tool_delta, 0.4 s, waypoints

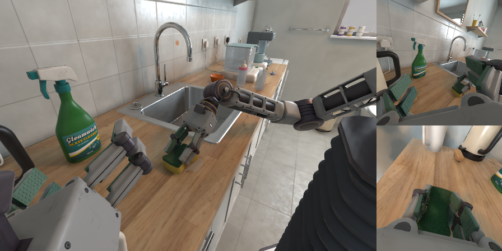R -20 335 407, -52 58 -63, -76 2 65, 45. L -126 157 179, -23 7 97, 87 -44 24, 112. Camera 532, 1 51 86, 100 -2 0

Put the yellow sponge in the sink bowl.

R489492489499500499498 L500500500500500500500
